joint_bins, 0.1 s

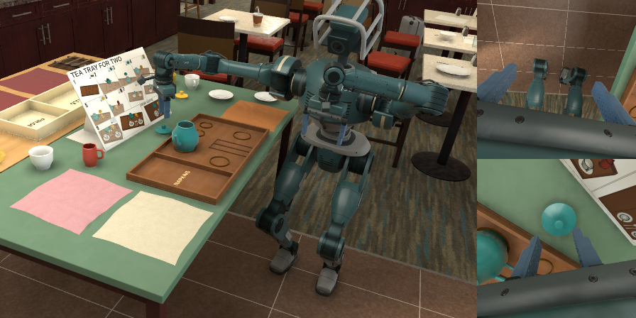R joints 87 81 -72 81 -92 105 -149, 406 -552 88, 0 1 -100, -51 -86 -1, 46. L joints 120 29 -94 99 -62 96 -109, 408 84 189, 0 0 -100, 0 -100 0, 110. Torso joints 259. Base. Camera 1682 444 810, -77 -40 -49, -49 87 8

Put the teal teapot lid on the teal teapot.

127 129 127 129 128 126 128 107 128 128 128 128 128 128 128 255 128 128 128 128
